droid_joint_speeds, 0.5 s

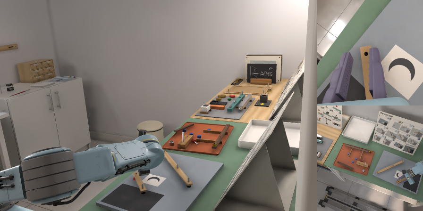R joints 6 68 75 102 -31 50 93, 373 423 65, -54 57 -62, 73 69 0, 25. Torso joints 416. Base. Camera 889 -375 559, -45 85 -28, 89 45 -7

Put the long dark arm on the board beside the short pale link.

[0.03, -0.06, 0.08, -0.03, 0.00, 0.10, 0.02, 0.66, 0.001, 0.000, 0.000, 0.000]
